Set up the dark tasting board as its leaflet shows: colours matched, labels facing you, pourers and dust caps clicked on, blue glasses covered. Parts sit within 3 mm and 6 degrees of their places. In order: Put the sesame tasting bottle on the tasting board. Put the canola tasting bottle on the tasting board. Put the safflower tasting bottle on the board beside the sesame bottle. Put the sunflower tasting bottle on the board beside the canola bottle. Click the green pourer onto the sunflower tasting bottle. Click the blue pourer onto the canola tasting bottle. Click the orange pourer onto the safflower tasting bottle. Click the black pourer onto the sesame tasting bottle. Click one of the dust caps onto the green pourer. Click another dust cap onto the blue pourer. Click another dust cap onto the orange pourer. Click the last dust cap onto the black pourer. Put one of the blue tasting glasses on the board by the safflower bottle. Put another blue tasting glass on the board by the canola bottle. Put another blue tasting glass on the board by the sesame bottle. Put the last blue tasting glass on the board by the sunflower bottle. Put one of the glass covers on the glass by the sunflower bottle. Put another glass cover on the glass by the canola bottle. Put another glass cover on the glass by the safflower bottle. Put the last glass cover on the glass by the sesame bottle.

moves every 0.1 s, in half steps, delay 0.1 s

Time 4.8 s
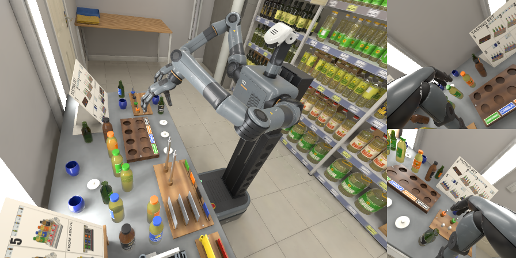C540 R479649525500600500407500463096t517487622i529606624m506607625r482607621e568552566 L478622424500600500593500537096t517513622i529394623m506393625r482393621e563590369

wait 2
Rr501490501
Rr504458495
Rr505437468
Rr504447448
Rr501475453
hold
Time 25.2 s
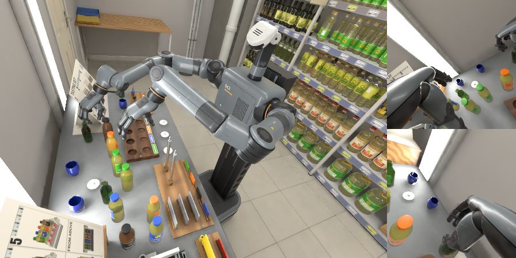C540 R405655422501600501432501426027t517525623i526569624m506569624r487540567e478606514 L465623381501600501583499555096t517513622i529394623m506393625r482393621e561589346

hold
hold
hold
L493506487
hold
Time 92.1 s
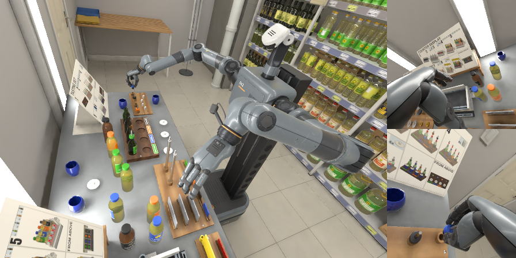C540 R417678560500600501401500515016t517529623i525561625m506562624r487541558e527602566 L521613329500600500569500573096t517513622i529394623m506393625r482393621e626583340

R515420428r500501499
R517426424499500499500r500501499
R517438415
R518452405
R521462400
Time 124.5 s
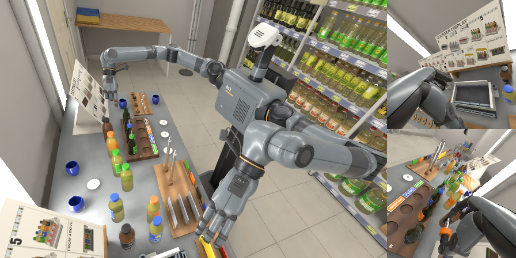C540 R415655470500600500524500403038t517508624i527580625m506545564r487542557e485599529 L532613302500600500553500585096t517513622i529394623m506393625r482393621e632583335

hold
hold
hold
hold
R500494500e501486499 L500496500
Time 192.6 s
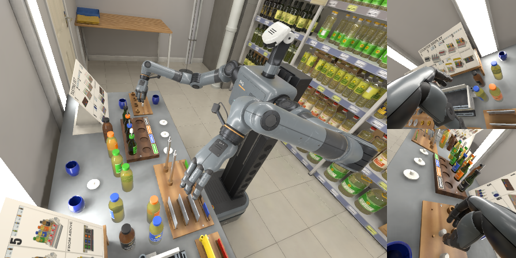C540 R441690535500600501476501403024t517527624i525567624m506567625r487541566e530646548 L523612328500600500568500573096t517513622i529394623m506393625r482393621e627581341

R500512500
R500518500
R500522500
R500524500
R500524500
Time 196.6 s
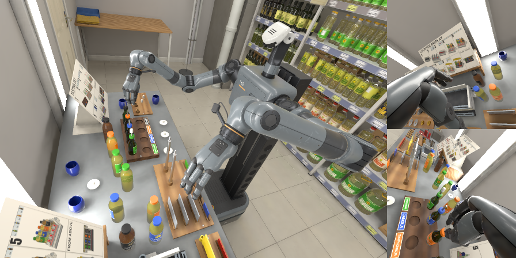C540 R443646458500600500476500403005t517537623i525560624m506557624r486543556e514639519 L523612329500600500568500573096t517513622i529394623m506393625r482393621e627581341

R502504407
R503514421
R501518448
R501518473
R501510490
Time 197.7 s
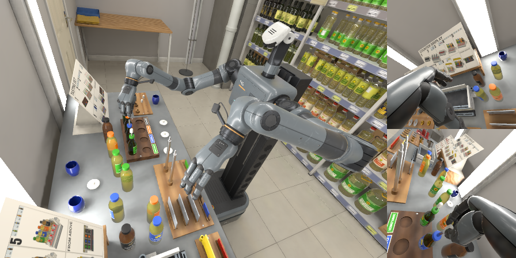C540 R444650439500600500476500403005t517538623i525560624m506557624r486543556e513638509 L523612328500600500568500573096t517513622i529394623m506393625r482393621e627581341

R501510504501500501500
R501514501
R500514500
R499514499
R497512497
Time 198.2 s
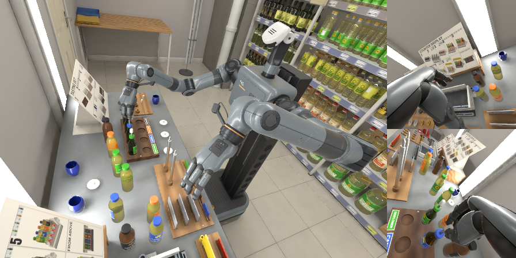C540 R444654440499600501476500403005t517538623i525560624m506557624r486543556e514640509 L523612328500600500568500573096t517513622i529394623m506393625r482393621e627581341

R496510496
R496508496
R497508497
hold
R500508500
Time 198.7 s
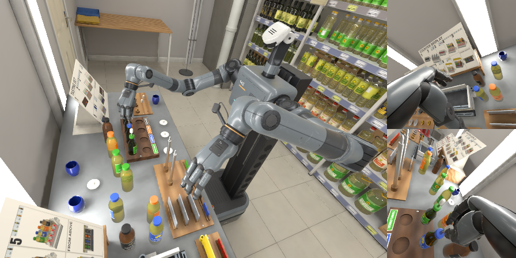C540 R443655439499600500476500403005t517537623i525560624m506557624r486543556e514640509 L523612329500600500568500573096t517513622i529394623m506393625r482393621e627581341

hold
hold
R500502500
R501496501
R503490503
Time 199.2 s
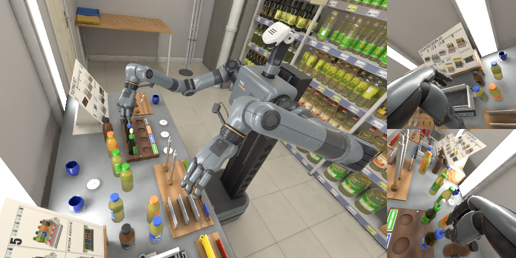C540 R443655439499600501476500403005t517537623i525560624m506557624r486543556e514640509 L523612329500600500568500573096t517513622i529394623m506393625r482393621e627581341

R506484506
hold
R503494503
R500498500
Rt501517494i499490497m500493497
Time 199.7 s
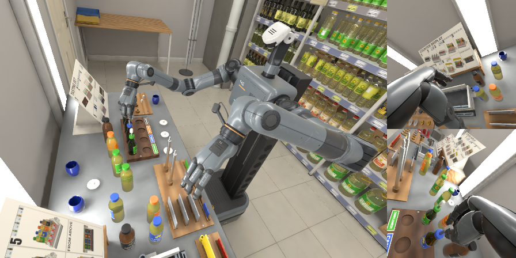C540 R444653440499600501476500403005t517537623i525560624m506557624r486543556e514639509 L523612329500600500568500573096t517513622i529394623m506393625r482393621e627581341

hold
hold
R501500501
R503502503
R501504501501502501500
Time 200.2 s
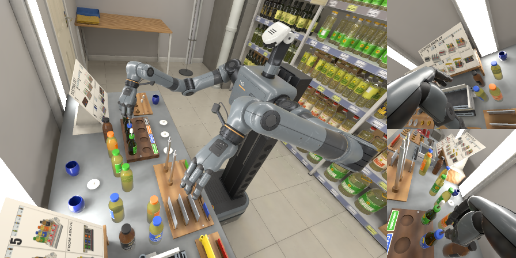C540 R444653440499600501476500403005t516537623i525560624m506557624r486543556e514640510 L523612328500600500568500573096t517513622i529394623m506393625r482393621e627581341

R499504499
R499504499
R499504499
R497508497
R496510496
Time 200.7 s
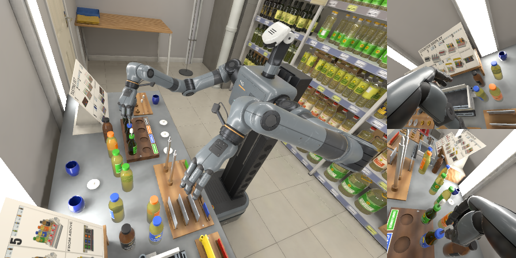C540 R444654440499600501475501403005t516537623i525560624m506557624r486543556e514640509 L523612328500600500568500573096t517513622i529394623m506393625r482393621e627581341

R496510496
R497510497
Rt503517494i499490496
hold
hold
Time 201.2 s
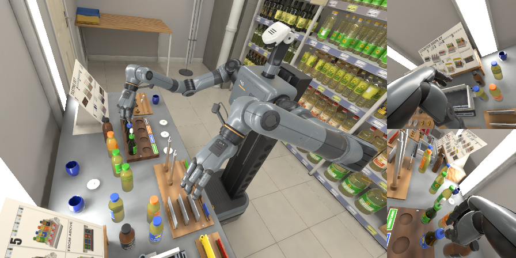C540 R443656439499600501476501403005t516537623i525560624m506557624r486543556e514640509 L523612328500600500568500573096t517513622i529394623m506393625r482393621e627581341

R500504503
R501510504
R503514503
R501516501
R501518501
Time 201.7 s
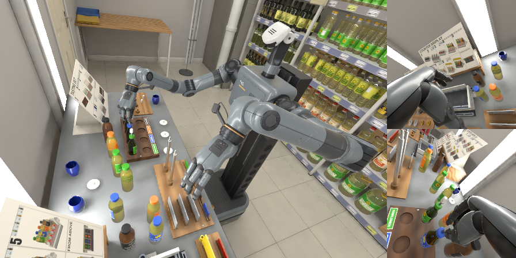C540 R443658439498600501475500403005t516537623i525559624m506557624r486543556e515641509 L523612328500600500568500573096t517513622i529394623m506393625r482393621e627581341

R500522500
hold
R499518501
R499508501
R499498501
R499492501
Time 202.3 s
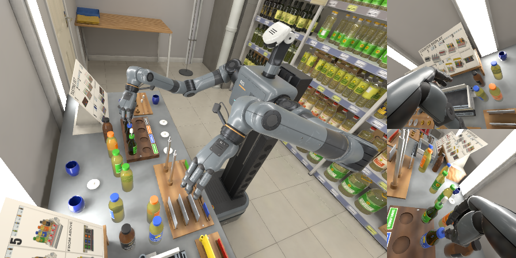C540 R443658439498600501475500403005t516537623i525559624m506557624r486543556e515641509 L523612329500600500568500573096t517513622i529394623m506393625r482393621e627581341

R499488501
R501488501
hold
hold
hold
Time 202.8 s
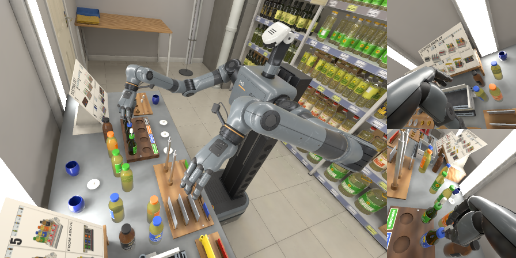C540 R443656439498600501475501403005t516537623i525559624m506557624r486543556e515641509 L523612328500600500568500573096t517513622i529394623m506393625r482393621e627581341

R500504500
R500508500
R500508500
R500506500t503514496i499493498m500494498
Rt501505499i500497499m500498499
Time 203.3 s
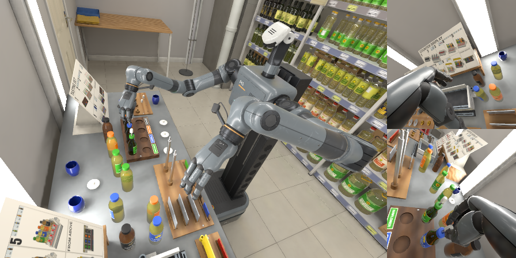C540 R443658439499600501475501403005t516537623i525559624m506557624r486543556e515641509 L523612328500600500568500573096t517513622i529394623m506393625r482393621e627581341

R501504501t500499500i500501500m500501500
Rt500499500i500501500
Rt500498500i500502500m500502500
Rt500498500i500502500m500503500
Rt500494500i500505500m500506500r500499502
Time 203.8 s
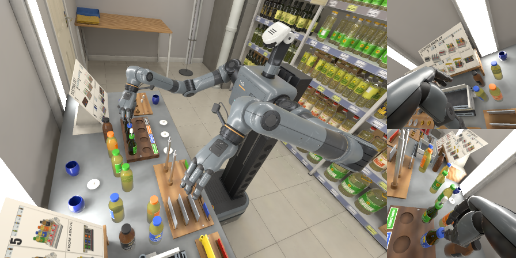C540 R443658439498600501475501403009t516534624i525561624m506559624r486543556e515641509 L523612328500600500568500573096t517513622i529394623m506393625r482393621e627581341

Ri501506500m500506500r500498506
Rm500504500r500497506
Ri500501500r500498507
Ri500498501r500499505
Rr500500504
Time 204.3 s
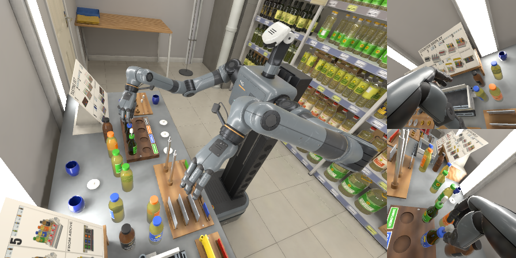C540 R443658439499600501475501403021t516529624i525568624m506565624r487540562e515641509 L523612328500600500568500573096t517513622i529394623m506393625r482393621e627581341

Ri500498500
hold
hold
R500492500
R500480500t501498500i500502500m500502500
R500460500
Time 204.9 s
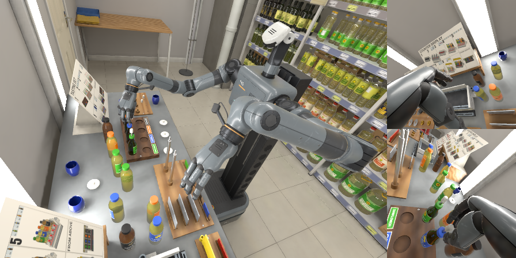C540 R443658439499600501475501403020t516529624i525565624m506565624r487540566e515641509 L523612328500600500568500573096t517513622i529394623m506393625r482393621e627581341

R501442504
R500436520500502500500t500499500
R499436538500504500500
R495440562500506500500
R496450581500508500500
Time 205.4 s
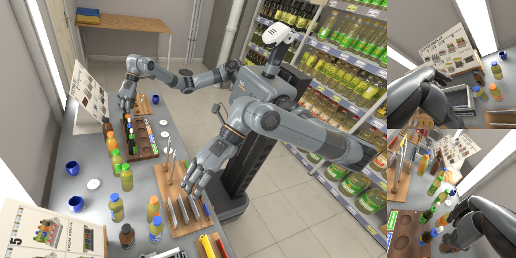C540 R443644443498600501474501403024t517527624i525567624m506567624r487540566e512636511 L523612328500600500568500573096t517513622i529394623m506393625r482393621e627581341

R496464592499510499500
R495478596499512499500
R493500598501512499500
R493518598501512499500e520522545
R495530599499510499500
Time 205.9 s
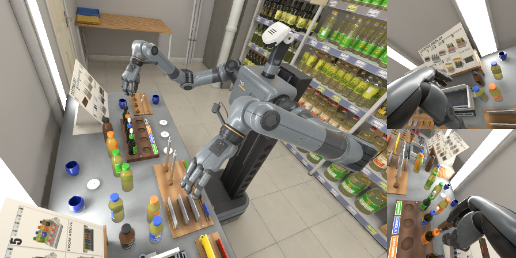C540 R441636470498600501464500407024t517527624i525567624m506567624r487540566e515638526 L523612329500600500568500573096t517513622i529394623m506393625r482393621e627581341

R495536599500510500500
R493540598500512500500
R495542596501512499500
R495544596501510499500
R493544595500510500500
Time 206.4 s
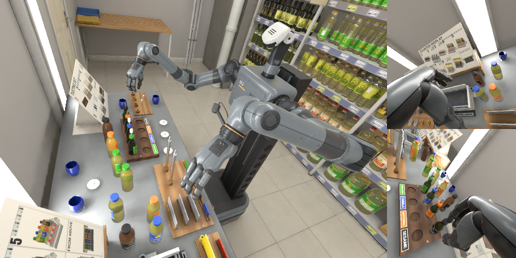C540 R440646494499600500455500411024t517527624i525567624m506567624r487540566e521643536 L523612329500600500568500573096t517513622i529394623m506393625r482393621e627581341

R493548595500512500500
R495550593500512500500
R495550591500510500500
R495552588499510499500
R495562582499510499500
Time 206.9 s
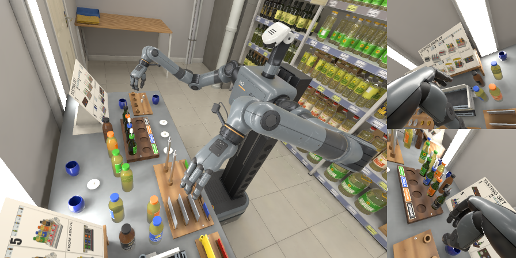C540 R438660522499600500446499416024t517527624i525567624m506567624r487540566e530647547 L523612329500600500568500573096t517513622i529394623m506393625r482393621e627581341

R496572575500508500500
R496574572501508501500
R496574569501508501500
R497572559503508500500
R497568545500506500500
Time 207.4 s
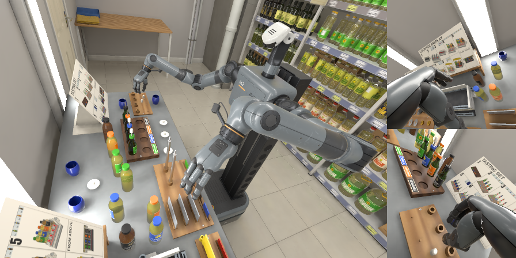C540 R437679542500600499439499421024t517527624i525567624m506567624r487540566e535649551 L523612329500600500568500573096t517513622i529394623m506393625r482393621e627581341

R499556524
R500540508
R500520500503500500500
hold
hold
